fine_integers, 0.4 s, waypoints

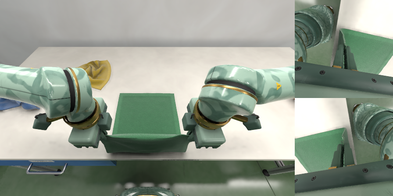R 296 -132 963, 2 0 -100, -100 0 -2, 4. L 298 134 963, 3 0 -100, 100 -1 3, 4. Base. Head 0 52. Camera 158 0 1325, 62 0 -79, 0 -100 0
29552,-13242,96300,-22171,22083,-175,447,29778,13422,96269,22149,21975,309,425,0,0,0,-7,9076

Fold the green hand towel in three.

29061,-13272,95815,-22231,22137,-49,363,29280,13442,95769,22193,22022,191,323,-3,-58,-1,-27,9076
